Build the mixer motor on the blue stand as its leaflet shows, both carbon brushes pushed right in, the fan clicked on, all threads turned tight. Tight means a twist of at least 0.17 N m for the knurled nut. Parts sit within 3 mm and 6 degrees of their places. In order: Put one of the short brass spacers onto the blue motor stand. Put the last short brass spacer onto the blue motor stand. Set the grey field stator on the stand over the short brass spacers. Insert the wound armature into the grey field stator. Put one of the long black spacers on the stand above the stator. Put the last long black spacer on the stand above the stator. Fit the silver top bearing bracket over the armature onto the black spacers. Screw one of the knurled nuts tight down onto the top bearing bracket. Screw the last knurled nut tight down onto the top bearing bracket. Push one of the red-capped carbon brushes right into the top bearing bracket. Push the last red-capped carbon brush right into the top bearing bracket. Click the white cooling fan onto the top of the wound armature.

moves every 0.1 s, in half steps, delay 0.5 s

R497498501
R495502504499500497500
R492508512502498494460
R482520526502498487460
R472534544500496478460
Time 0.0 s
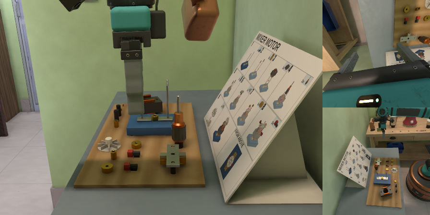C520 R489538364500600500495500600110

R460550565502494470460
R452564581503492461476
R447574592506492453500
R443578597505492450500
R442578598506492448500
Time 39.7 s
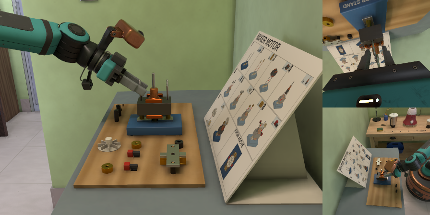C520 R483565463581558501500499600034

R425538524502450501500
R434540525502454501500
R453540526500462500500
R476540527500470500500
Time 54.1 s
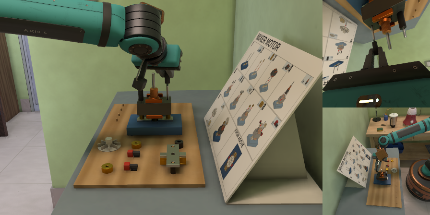C520 R502554462524559577405501530013

R498510499
hold
hold
hold
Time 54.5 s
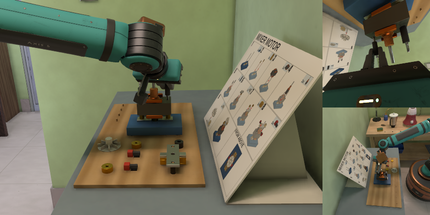C520 R502564462523558578404500529013

hold
R498484496
R498470492
R499456477501498498500
R498452460501494498500
R500464430500492500500
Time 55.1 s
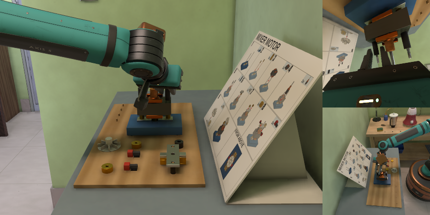C520 R502566462523559577404499529023

R499482402500488500540
R500504381500486500540
R499522371500486500540
R500538366500486500528
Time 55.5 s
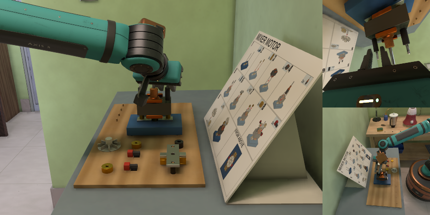C520 R502561460523559578404500528023

R498550365498484499500
R498556365498484499500
R499558368498484499500
R500560376500486500500
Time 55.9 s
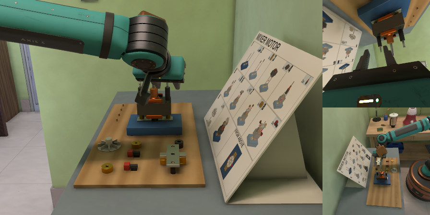C520 R502558448519559579403500523050

R501560386499486502500
R500558408499488502500
R499550431497490501500
R500542461
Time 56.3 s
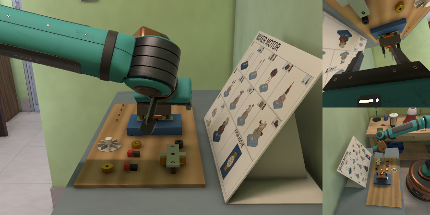C520 R502567423512558580401501514078

R499530484
R498516499
hold
R499502502
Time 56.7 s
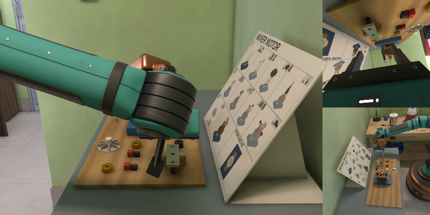C520 R503575407506558581400501507078

hold
hold
hold
hold
